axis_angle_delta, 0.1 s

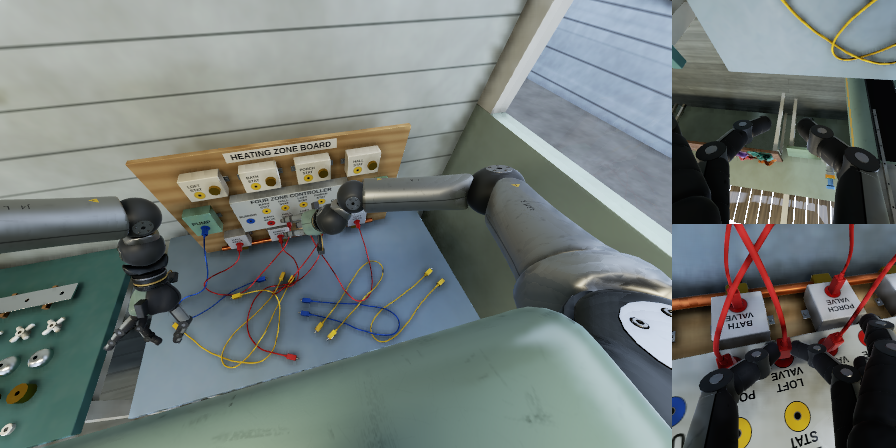R 593 -36 163, 59 23 -77, -12 97 19, 6, tips 0 -12 144, 23 78 145, 0 12 146, -23 79 145. L 324 351 182, -57 15 -81, -14 -99 -8, 25, tips 0 22 145, 23 -103 129, 0 -20 146, -23 -103 129. Base. Camera 128 -17 775, 58 -15 -80, -24 -97 0

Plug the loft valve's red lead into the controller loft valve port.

right position: 0.6 0.0 0.0; gripper: 0.0; thumb: 0.0 3.7 -2.6; index: 0.0 0.0 0.0; middle: 0.0 -5.2 -4.6; ring: 0.0 0.0 0.0
left position: 0.0 0.0 0.0; thumb: 0.0 -0.1 0.0; index: 0.0 0.1 0.1; middle: 0.0 0.0 0.0
base: 0.0 0.0 0.0
